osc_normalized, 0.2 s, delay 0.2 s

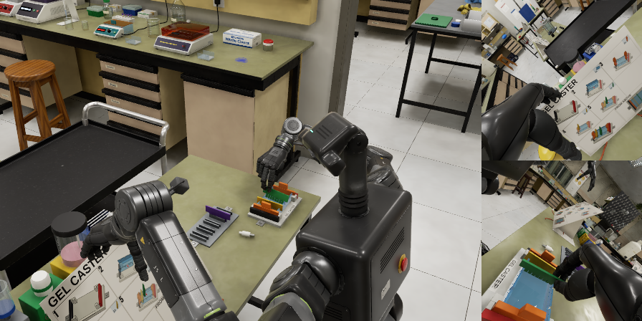R 451 -255 75, 1 37 -93, -8 93 37, 0, tips 14 38 124, 24 52 126, 7 53 125, -10 43 56, -22 41 51. L 339 437 334, 0 0 -100, -100 0 0, 96, tips 15 12 123, 21 -106 124, 4 -106 125, -13 -107 122, -28 -104 102. Base. Camera -233 829 975, 50 -68 -53, -80 -60 1

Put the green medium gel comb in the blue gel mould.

[0.010, -0.005, -0.025, -0.004, 0.043, 0.084, 0.99, 0.000, 0.000, 0.000, 0.000, 0.000, 0.000, 0.000, 0.000, 0.000, 0.000, 0.000, 0.000, 0.000, 0.000, 0.000, -0.002, 0.000, 0.001, 0.000, 0.000, 0.000, -1.00, 0.000, 0.000, 0.000, 0.000, 0.000, 0.000, 0.000, 0.000, 0.000, 0.000, 0.000, 0.000, 0.000, 0.000, 0.000, 0.000, 0.000, 0.000]
